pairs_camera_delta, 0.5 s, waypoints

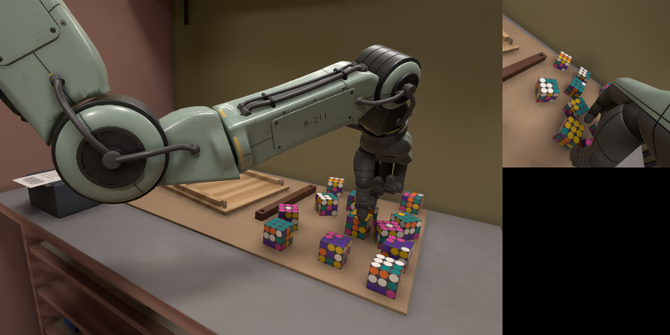R 222 71 573, -4 96 28, 58 -21 78, 29, tips 20 23 148, 20 90 150, 8 52 90, -13 48 80. Base. Camera 296, 4 -96 -28

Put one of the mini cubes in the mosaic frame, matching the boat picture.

position x=+3 y=+8 z=+11 rotation rx=-0.1 ry=+2.0 rz=+0.6 grip=+1 thumb thumb_x=+0 thumb_y=+0 thumb_z=+0 index index_x=+0 index_y=+0 index_z=+0 middle middle_x=+0 middle_y=+0 middle_z=+0 ring ring_x=+0 ring_y=+0 ring_z=+0 | base forward=+0 left=+0 turn_left=+0.0
